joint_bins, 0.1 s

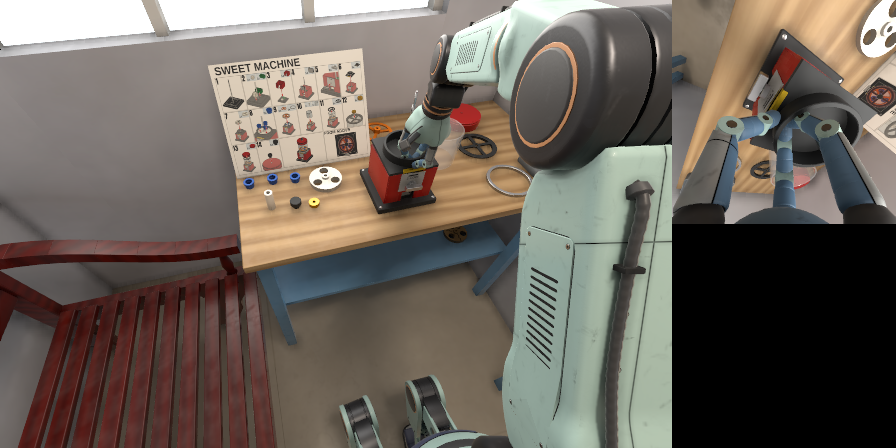R joints 17 22 82 9 54 -23, 559 -153 146, 19 1 -98, 98 2 19, 1, tips 0 -13 145, 6 4 146, -4 3 146. Torso joints 117. Base. Camera 64 189 619, 59 -17 -79, -28 -96 0

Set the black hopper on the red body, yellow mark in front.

127 129 127 126 129 134 31 128 128 128 128 128 128 128 128 128 128 128 128 128
